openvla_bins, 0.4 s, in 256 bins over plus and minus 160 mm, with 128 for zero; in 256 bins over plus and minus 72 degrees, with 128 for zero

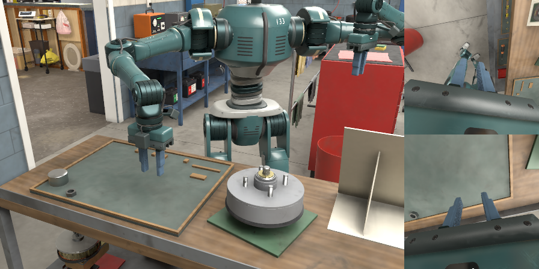R -132 91 977, 0 92 39, 88 18 -43, 39. L 509 -208 1202, 0 92 39, -73 26 -63, 22. Base. Camera 1444, 0 -92 -39

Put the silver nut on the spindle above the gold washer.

57 139 148 128 132 129 90 128 128 128 128 128 128 52 128 128 128
